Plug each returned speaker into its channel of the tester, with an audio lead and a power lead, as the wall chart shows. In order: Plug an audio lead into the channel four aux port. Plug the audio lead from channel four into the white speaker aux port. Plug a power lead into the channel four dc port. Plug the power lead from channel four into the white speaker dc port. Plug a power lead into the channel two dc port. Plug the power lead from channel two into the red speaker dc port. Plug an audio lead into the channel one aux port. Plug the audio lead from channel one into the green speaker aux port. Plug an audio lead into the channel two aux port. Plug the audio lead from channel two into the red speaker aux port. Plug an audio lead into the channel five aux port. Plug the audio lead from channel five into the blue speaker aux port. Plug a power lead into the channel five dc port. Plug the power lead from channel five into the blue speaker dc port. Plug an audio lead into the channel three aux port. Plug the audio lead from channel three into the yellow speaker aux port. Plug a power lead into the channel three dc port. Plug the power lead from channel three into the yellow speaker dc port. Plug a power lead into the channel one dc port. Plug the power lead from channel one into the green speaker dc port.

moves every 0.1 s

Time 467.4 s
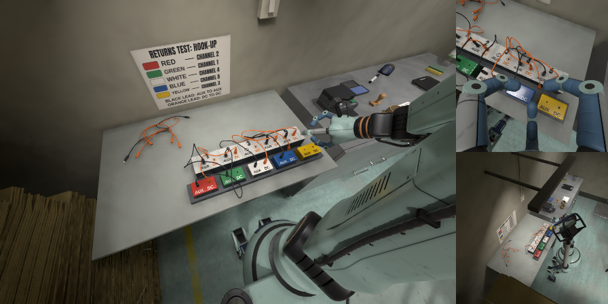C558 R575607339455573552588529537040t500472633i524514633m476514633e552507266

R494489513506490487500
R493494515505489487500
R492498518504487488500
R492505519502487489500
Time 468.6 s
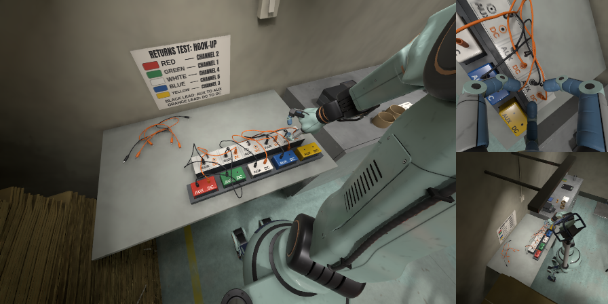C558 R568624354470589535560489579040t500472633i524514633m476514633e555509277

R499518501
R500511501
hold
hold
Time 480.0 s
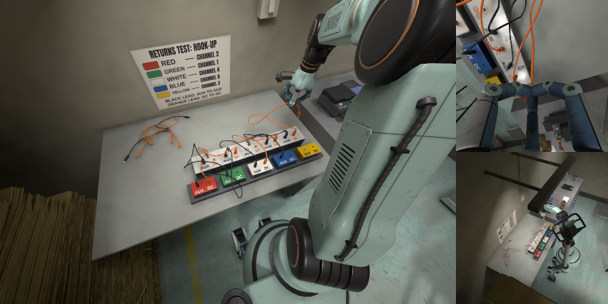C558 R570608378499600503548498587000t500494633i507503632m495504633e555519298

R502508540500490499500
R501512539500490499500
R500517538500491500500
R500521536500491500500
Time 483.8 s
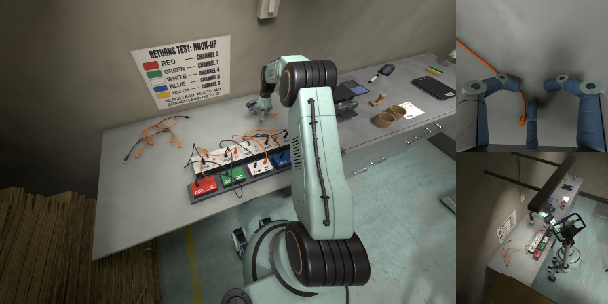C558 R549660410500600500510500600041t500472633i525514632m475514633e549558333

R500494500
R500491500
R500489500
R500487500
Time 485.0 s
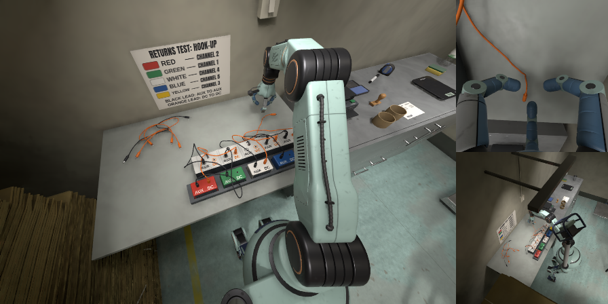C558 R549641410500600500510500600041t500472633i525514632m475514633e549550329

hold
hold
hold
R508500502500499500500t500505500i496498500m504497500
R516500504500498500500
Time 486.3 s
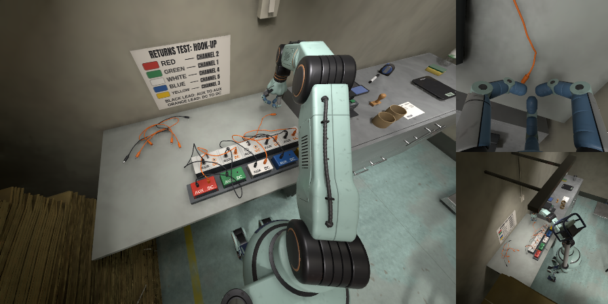C558 R564641414500600500474500597012t500483630i512507628m489506628e556554332

R512507504500495500500t500497503i506503504m494504504
R512509504500498500500
R508507502
Ri503502502m496502502
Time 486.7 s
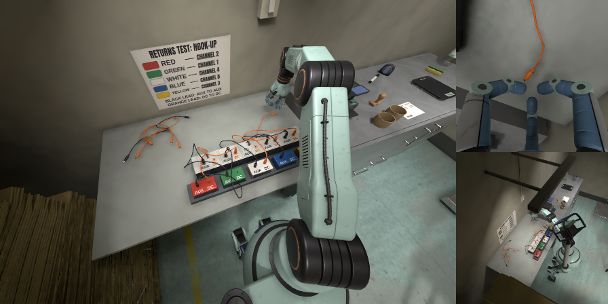C558 R568645415500600500469500595021t500481632i516509632m484509631e558558333

hold
hold
hold
R497507500500501500500
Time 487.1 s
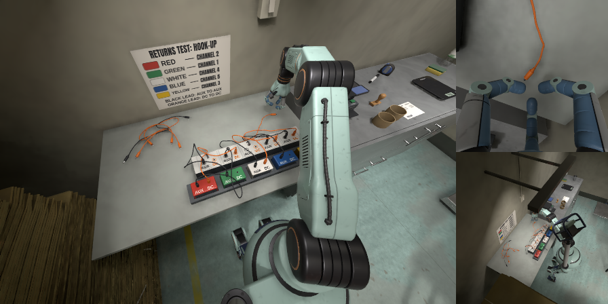C558 R568644415500600500470500595024t500480633i517510633m483510632e558558333

R494515499
R492521499500501500500
R492523499500502500500
R493523499500502500500
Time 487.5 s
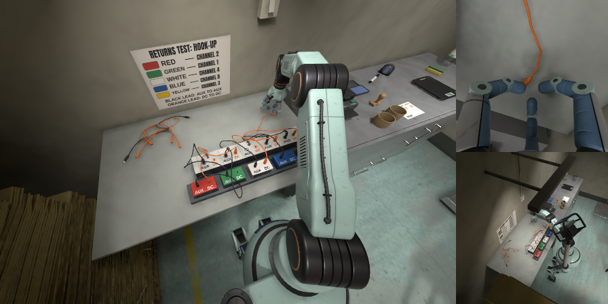C558 R565652415500600500472500596024t500480633i517510633m483510632e557560335

R494521499500502500500
R496518499
R498516500
R499512500
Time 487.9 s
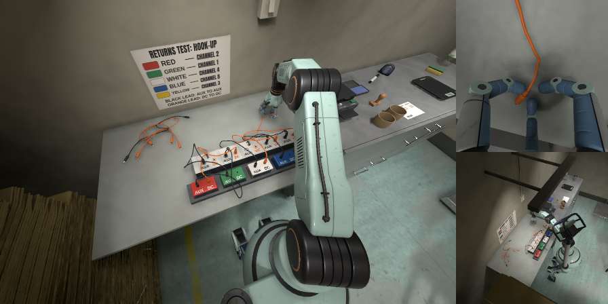C558 R564660415500600500473500596024t500480633i517510633m483510632e556564336

R499509500
hold
hold
Rt500505501i496498501m504498501
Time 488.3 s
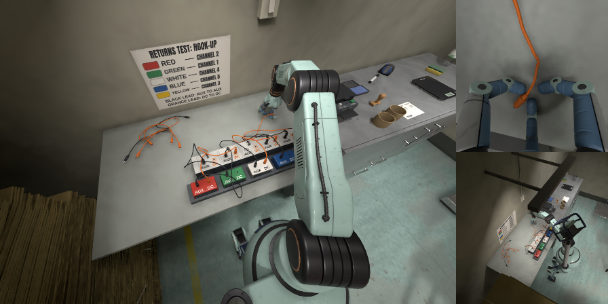C558 R563662415500600500473500596023t500481632i517510632m483510632e556565337

R499504500
hold
Rt500503501i496498501m504498501
Rt500503501i496498501m504498501
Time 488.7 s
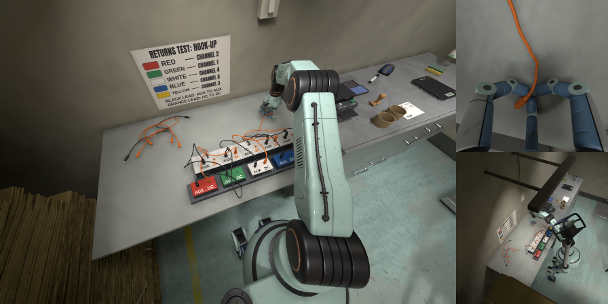C558 R563662415500600500473500596013t500486632i513507632m487507632e556565337

Rt500503501
Rt500504500i496498500m504498500
Rt500504500i496498500m504498500
Rt500504501i496498501
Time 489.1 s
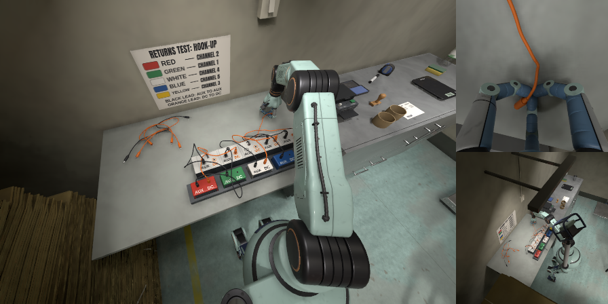C558 R563662415500600500473500596002t500491632i508505632m492505632e556565337

Rt500504501i497498501m503498501
R500501499t500504501i497498501m503498501
R500499500t500505500i496497500m504497500
R500495500t500506499i495496499m505497499
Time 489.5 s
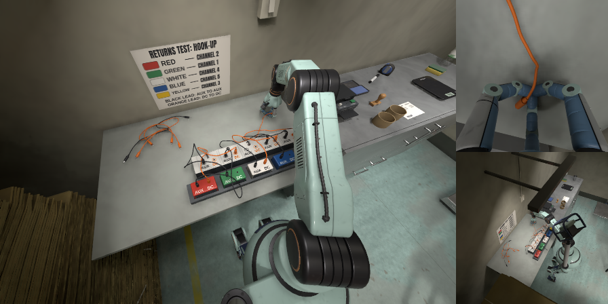C558 R563661415500600500473500596000t500493634i506505635m493504634e556564336

R500490500t500507499i494496499m506496499
R500485500i494495498m507496498
R500484500t500507495i492494494m508495494
R500484500t500514488i483489484m517490484
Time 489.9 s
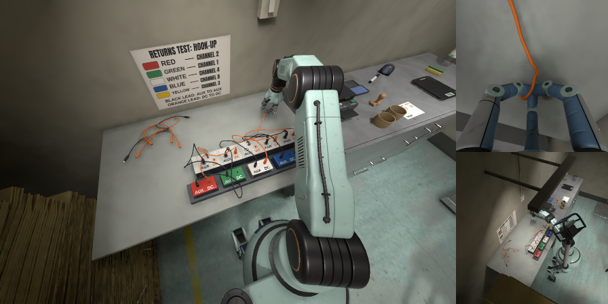C558 R563655415500600500473500596000t500494636i506505636m493504636e556561335

R500485500t500520482i476485474m524486475
R500490500t500522481i475484472m525485473
Rt500520482
Rt500516486i479487480m520488481
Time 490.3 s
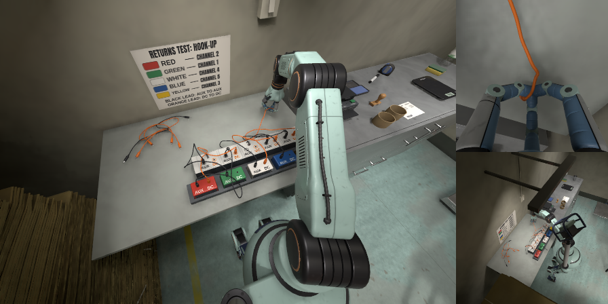C558 R563652415500600500473500596000t500496635i505504635m495503634e555560334

Rt500516487i480487481m519489482
Rt500517485i478486478m521488479
Rt500519483i477485475m523487476
Rt500520483i476485474m524486475
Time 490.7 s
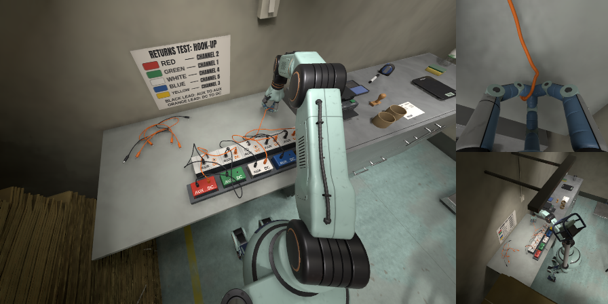C558 R563652415500600500473500596000t500496635i505504635m494504634e555560334

hold
hold
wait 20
R500506500
R501512500
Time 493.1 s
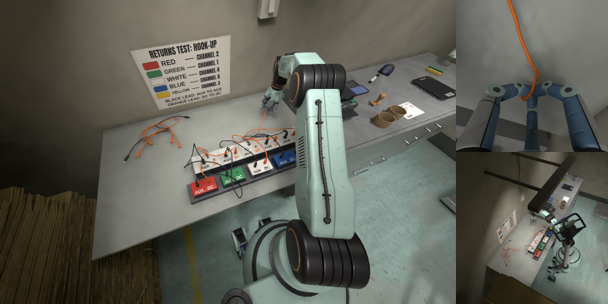C558 R563653415500600500473500596000t500496635i505504635m494504634e555560335

R501516500
R501517500
R500515500
R500510499
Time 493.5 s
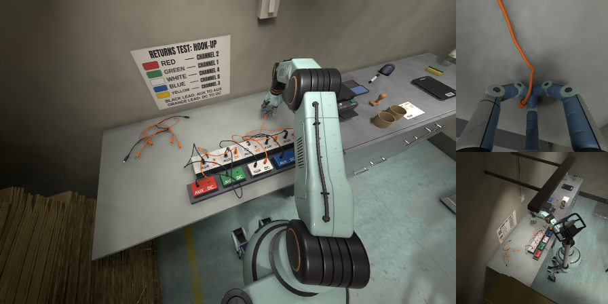C558 R563660415500600500473500596000t500496635i505504635m494504634e556563336

R500505499
R500502500
hold
hold
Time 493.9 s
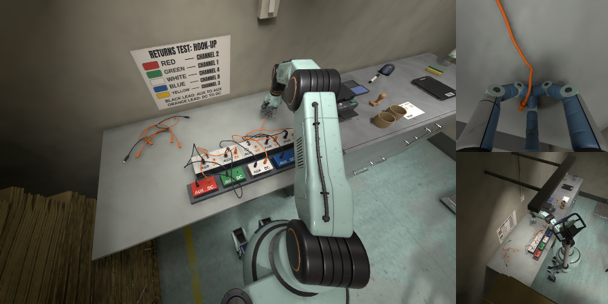C558 R563661415500600500473500596000t500496635i505504635m494504634e556564336

hold
Rt500519483m523486476
Rt500509490i486490484m514492485
Rt500489498i507502495m494503496
Rt500477500i522511499m479512499
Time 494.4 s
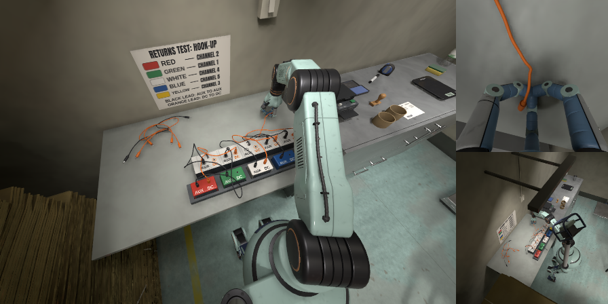C558 R563661415500600500473500596000t500495634i505504634m494503634e556564336

Rt500474501i523513500m478513501
Rt500480502
Rt500491500i509505501
hold
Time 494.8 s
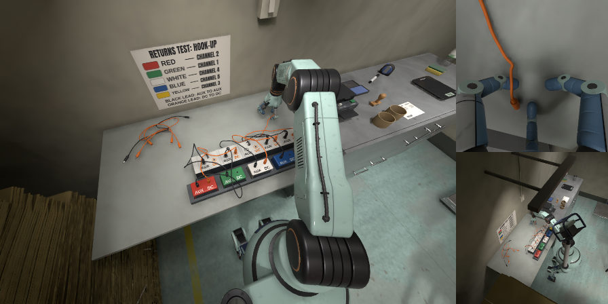C558 R563661415500600500473500596048t500468634i527516633m473516634e556564336

hold
hold
hold
hold
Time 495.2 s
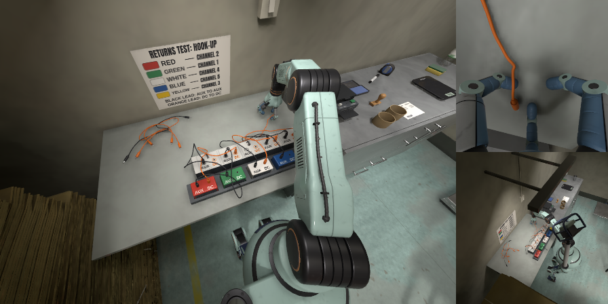C558 R563661415500600500473500596050t500467634i529516634m472516634e556564336

hold
R500495500
R500490500
R500484500
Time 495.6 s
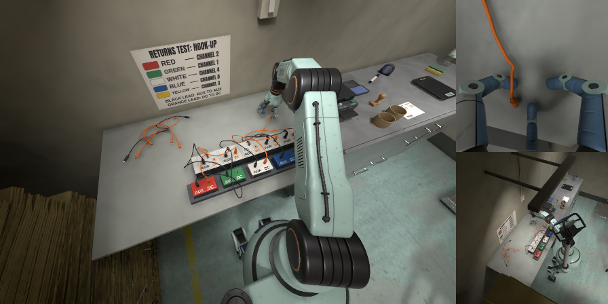C558 R563659415500600500473500596050t500467634i529516634m472516634e556563336

R500480500
R500476500
R500475500
R500478500
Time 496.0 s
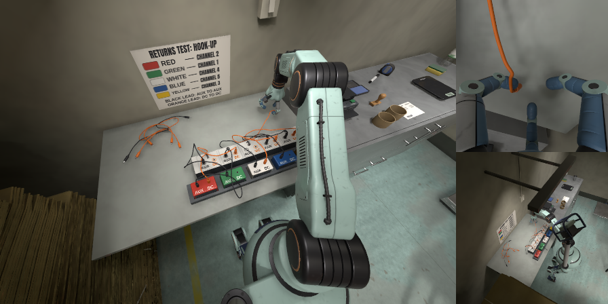C558 R563649415500600500473500596050t500467634i529516634m472516634e556558334

R500484500
R500491500
R500497500
hold
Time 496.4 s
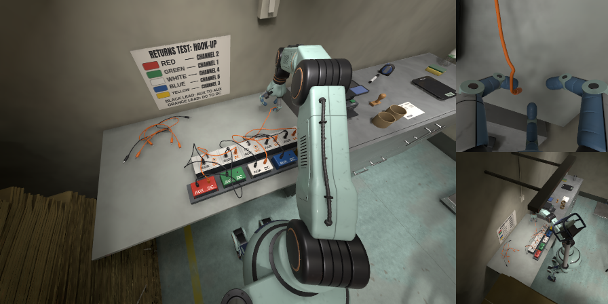C558 R563644415500600500473500596050t500467634i529516634m472516634e556556333

hold
hold
hold
hold
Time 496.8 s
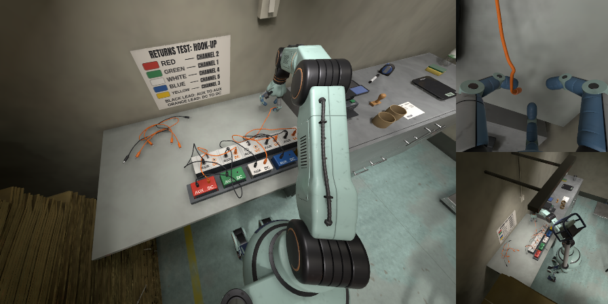C558 R563644415500600500473500596050t500467634i529516634m472516634e556557333

R500505500
R500511500
R499515501
R497516501
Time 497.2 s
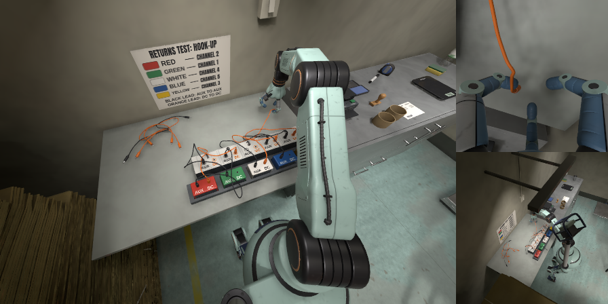C558 R563648415500600500473500596050t500467634i529516634m472516634e556558334

R494516502
R491517502
R489516502
R489514502
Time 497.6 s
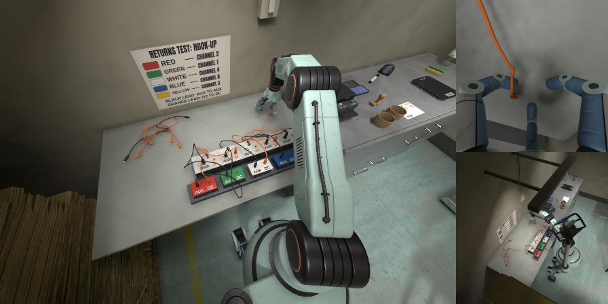C558 R560655416500600500473500596050t500467634i529516634m472516634e554562335

R490511501
R491509500
R493508499
R495506499
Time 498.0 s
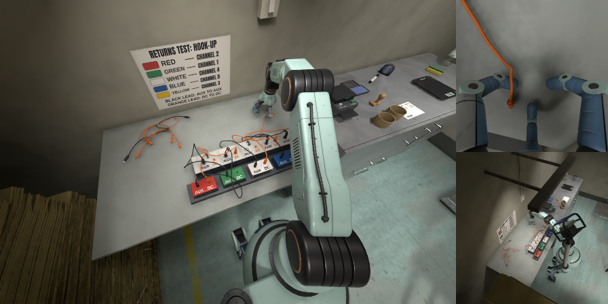C558 R556660416500600500473500596050t500467634i529516634m472516634e552564336

R497503499
hold
hold
hold
